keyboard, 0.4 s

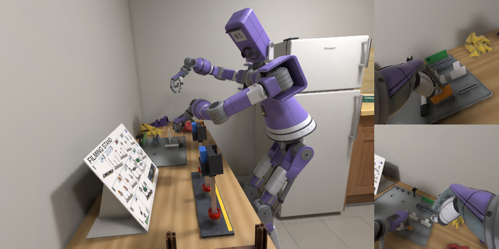R -74 122 1417, 2 97 -25, -100 1 -5, 12, tips 15 34 124, 23 61 126, 6 60 125, -10 41 66. L -79 383 1318, -10 96 26, 100 9 3, 0, tips 16 -40 124, 24 -55 125, 6 -53 126, -10 -40 63. Base. Camera 1283, -2 25 97, 100 6 0

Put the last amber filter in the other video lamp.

L> r9 index 0 1 -1 ring 0 0 -4
